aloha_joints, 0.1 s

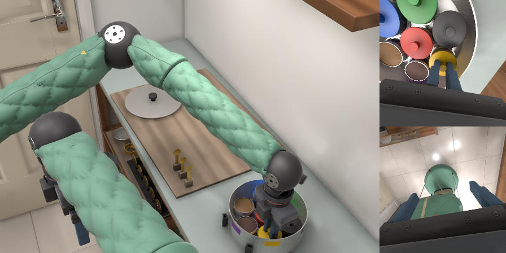R joints 130 45 -87 144 -48 86 -82, 348 -101 261, 0 0 -100, 0 -100 0, 110. L joints 113 5 -115 83 116 -71 69, 788 -187 60, 0 0 -100, 0 -100 0, 14. Torso joints 467. Base. Camera 283 -725 975, 35 69 -63, 89 -45 1
[1.973, 0.081, -2.006, 1.450, 2.033, -1.247, 1.211, 0.13, 2.277, 0.779, -1.512, 2.507, -0.832, 1.499, -1.427, 1.00, 0.467, 0.000, 0.000, 0.000]

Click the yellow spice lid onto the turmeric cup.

[1.959, 0.080, -2.010, 1.449, 2.021, -1.239, 1.214, 0.00, 2.275, 0.780, -1.513, 2.505, -0.833, 1.500, -1.429, 1.00, 0.467, 0.000, 0.000, 0.000]
